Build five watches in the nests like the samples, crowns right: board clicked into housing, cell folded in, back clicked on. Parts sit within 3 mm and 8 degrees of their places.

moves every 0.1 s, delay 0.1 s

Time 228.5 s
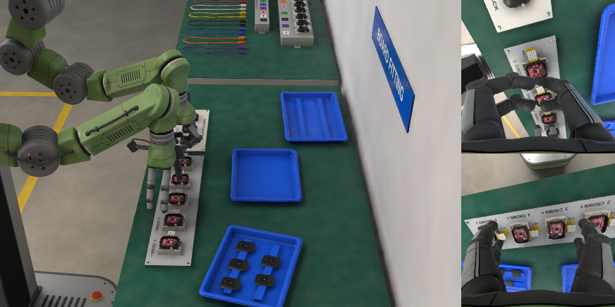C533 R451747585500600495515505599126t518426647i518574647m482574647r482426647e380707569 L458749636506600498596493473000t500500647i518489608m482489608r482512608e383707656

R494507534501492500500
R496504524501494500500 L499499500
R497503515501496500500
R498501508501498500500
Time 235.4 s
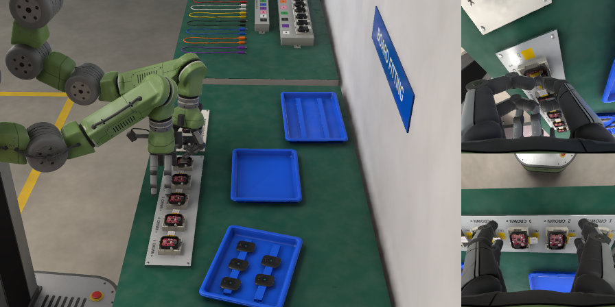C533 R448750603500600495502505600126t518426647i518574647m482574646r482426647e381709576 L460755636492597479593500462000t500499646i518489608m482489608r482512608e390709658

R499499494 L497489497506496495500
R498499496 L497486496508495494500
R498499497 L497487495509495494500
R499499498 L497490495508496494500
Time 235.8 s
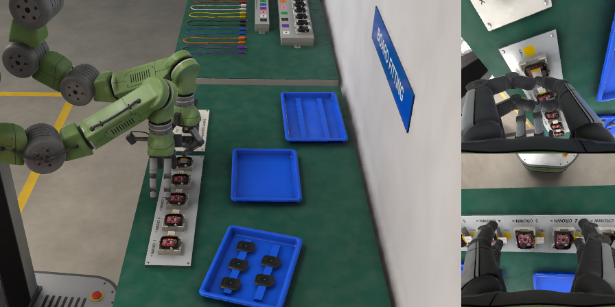C533 R448750600500600495502505600126t518426647i518574647m482574647r482426647e380709574 L459751635500599488594496467000t500500647i518489608m482489608r482512608e386709657

R500500498 L498493495506497496500
L498497496504498498500
L499499498502499499500
hold
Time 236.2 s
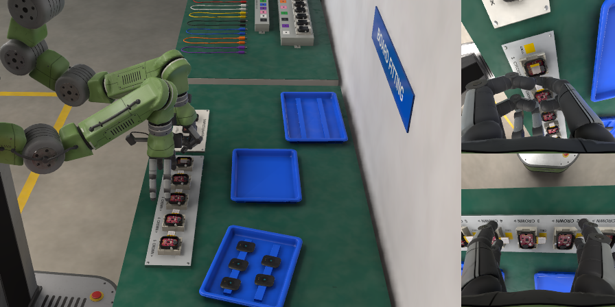C533 R448750600500600495502505600126t518426647i518574647m482574647r482426647e380709574 L459748634506600498596493472000t500500647i518489608m482489608r482512608e384709656

hold
hold
R498499493 L498500494
R498499483 L498500485
R498499472 L498500474
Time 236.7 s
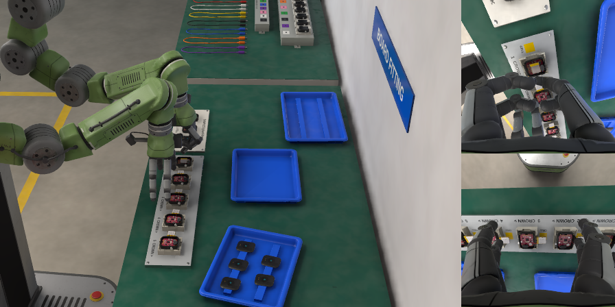C533 R448750599500600495502505600126t518426647i518574647m482574647r482426647e379709574 L459748633507600498596493472000t500500647i518489608m482489608r482512608e384709655

R498500464 L497500467500499500500
R498500464 L497499467
R499499469 L497499471
R499500478 L498500480
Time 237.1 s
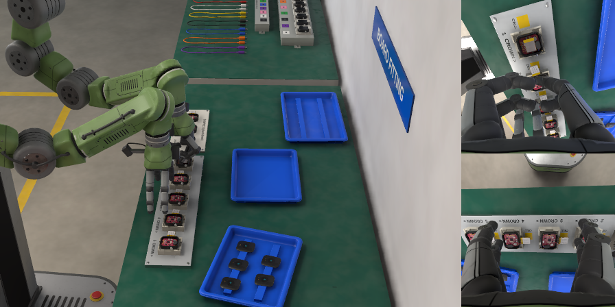C533 R448750585500600495502505600126t518426647i518574647m482574647r482426647e376709569 L458748620507600499596493473000t500500647i518489608m482489608r482512608e387709651

R499500487 L498500489
R499499495 L499499496
hold
hold
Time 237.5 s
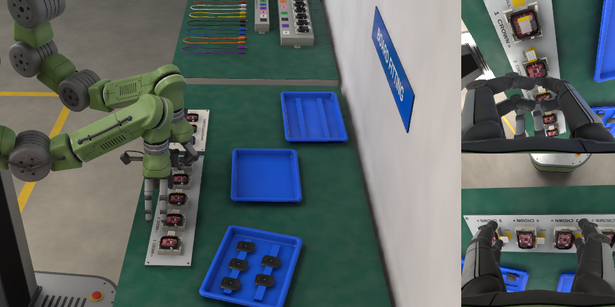C533 R448750578500600495502505600126t518426647i518574647m482574647r482426647e375709567 L458749614507600499596493473000t500500647i518489608m482489608r482512608e388709649

hold
hold
L499506500
L498512500
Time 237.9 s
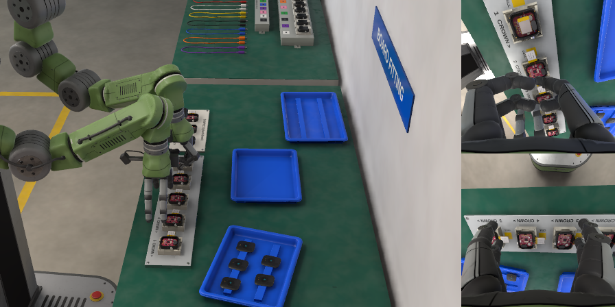C533 R448750578500600495502505600126t518426647i518574647m482574647r482426647e375709567 L458749614507600498596493473000t500500647i518489608m482489608r482512608e388709649

L498514501
L498514501
L499511500e499512501
L499509500e500510501
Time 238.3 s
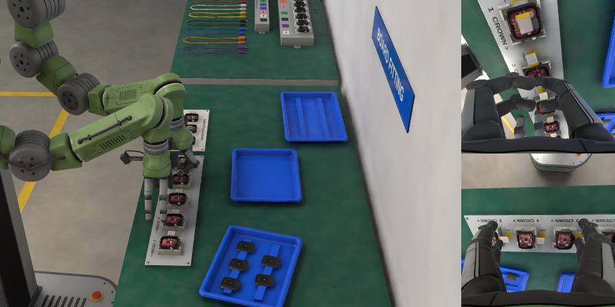C533 R448750578500600495502505600126t518426647i518574647m482574647r482426647e375709567 L457755614507600498596493473000t500500647i518489608m482489608r482512608e387712649

L498509501e498506501
L497512501500500500500e497504502
L496514501
L496516502t500503502
